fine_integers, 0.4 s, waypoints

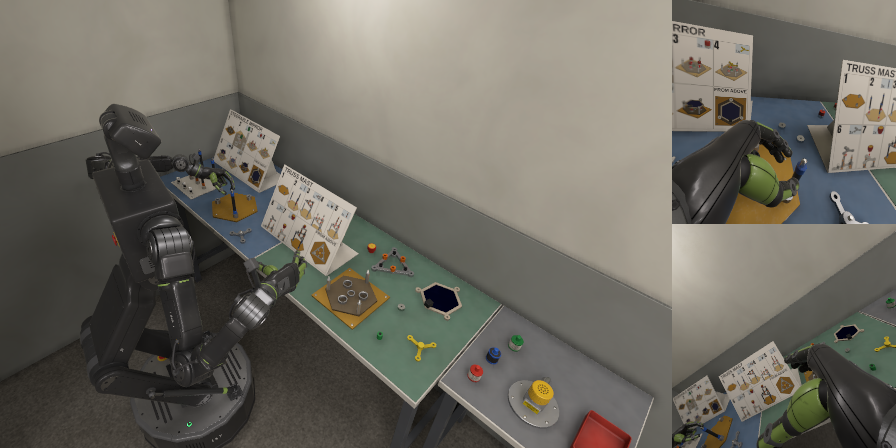R 275 -380 377, 23 92 -31, 97 -25 0, 96, tips 15 -12 123, 21 106 124, 4 106 125, -13 107 122, -28 104 102. L 402 346 145, 24 -68 -70, -94 -34 0, 29, tips 15 -25 125, 24 -68 125, 7 -68 125, -10 -40 66, -21 -39 60. Base. Camera -64 -1099 1141, 46 63 -63, 82 -57 4
27519,-37995,37695,-16462,-12784,-11954,9600,1495,-1208,12305,2111,10567,12423,395,10634,12532,-1254,10671,12162,-2814,10437,10222,40157,34576,14533,20754,-14639,8783,2859,1503,-2469,12477,2376,-6826,12539,671,-6829,12501,-996,-4027,6608,-2112,-3915,5958,0,0,0

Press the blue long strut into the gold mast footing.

27538,-38000,37690,-16463,-12772,-11944,9600,1492,-1200,12307,2112,10562,12425,393,10631,12533,-1256,10666,12164,-2815,10434,10224,40885,32320,12462,20753,-14644,8775,2898,1516,-2418,12394,2373,-6856,12496,674,-6930,12435,-1003,-3989,6564,-2157,-3912,5959,3,10,1
